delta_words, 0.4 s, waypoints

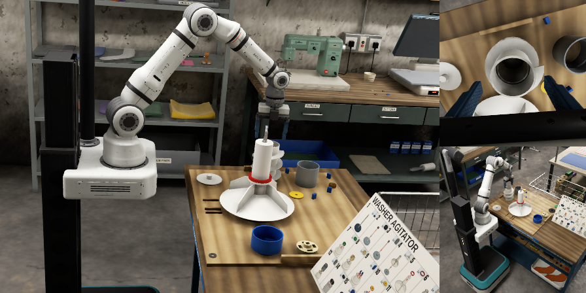R 253 716 1936, 0 100 1, 100 0 -1, 92. Base. Camera 917, 3 37 93, 100 -9 0

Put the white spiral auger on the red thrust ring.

R down 43 tipaway 0 B500500500
